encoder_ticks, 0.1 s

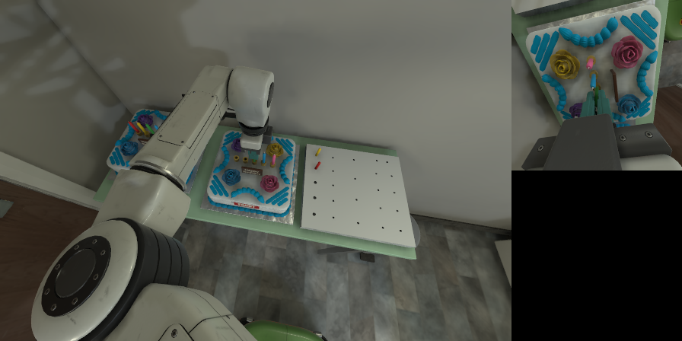R joints -74 73 92 80 -74 -85 83, 786 260 110, 0 0 -100, -100 1 0, 8. Torso joints 506. Base. Head 10 64. Camera 503 206 580, 43 8 -90, 17 -99 0
1209,2879,3094,2958,1208,1077,2994,8,506,0,0,2048,2161,2776

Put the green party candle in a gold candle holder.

1210,2872,3097,2953,1215,1083,2997,8,506,0,0,2048,2161,2776
